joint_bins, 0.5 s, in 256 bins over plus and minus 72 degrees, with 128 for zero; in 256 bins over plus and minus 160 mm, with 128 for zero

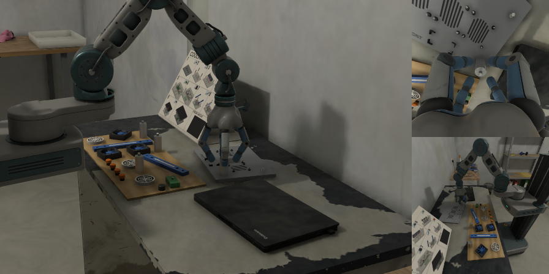R joints -1 25 32 113 0 35 98, 557 -146 73, 0 0 -100, -52 -85 0, 49, tips 0 -34 158, 35 0 158, 0 34 157, -34 0 157. Torso joints 577. Base. Camera -310 -1392 641, 51 80 -32, 84 -54 1

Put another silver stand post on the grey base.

128 118 98 163 128 123 60 79 128 128 128 128 128 128 128 128 128 128 128 128 128 128 128 128
